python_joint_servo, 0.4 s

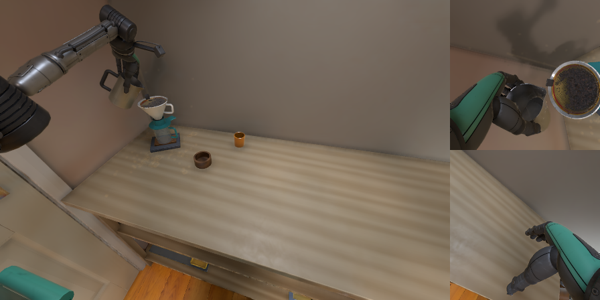R joints 54 132 -46 129 112 -43 8, 365 -432 231, 0 0 -100, 100 0 0, 96, tips 15 -12 123, 21 106 124, 4 106 125, -13 107 122, -28 104 102. L joints 109 47 -85 51 50 -80 17, 649 536 287, -17 42 -89, -91 -41 -2, 71, tips 16 -4 126, 21 -89 126, 4 -90 126, -12 -84 121, -27 -86 109. Torso joints 238. Base. Head 15 33. Camera 145 24 479, 73 23 -64, 26 -96 -4
right.servo_j([0.936, 2.299, -0.795, 2.247, 1.952, -0.744, 0.144])
right.gripper.move(0.096)
right.move_thumb(0.015, -0.012, 0.123)
right.move_index(0.021, 0.106, 0.124)
right.move_middle(0.004, 0.106, 0.125)
right.move_ring(-0.013, 0.107, 0.122)
right.move_little(-0.028, 0.104, 0.102)
left.servo_j([1.902, 0.827, -1.480, 0.892, 0.865, -1.398, 0.301])
left.gripper.move(0.071)
left.move_thumb(0.016, -0.004, 0.126)
left.move_index(0.021, -0.089, 0.126)
left.move_middle(0.004, -0.090, 0.126)
left.move_ring(-0.012, -0.084, 0.121)
left.move_little(-0.027, -0.086, 0.109)
torso.move(0.238)
base.move(0.000, 0.000, 0.000)
head.move(0.270, 0.568)

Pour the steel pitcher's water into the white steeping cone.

right.servo_j([0.939, 2.299, -0.798, 2.247, 1.953, -0.744, 0.141])
left.servo_j([1.914, 0.907, -1.368, 0.945, 0.995, -1.418, 0.326])
left.gripper.move(0.056)
left.move_thumb(0.016, -0.033, 0.124)
left.move_index(0.020, -0.070, 0.125)
left.move_middle(0.005, -0.079, 0.124)
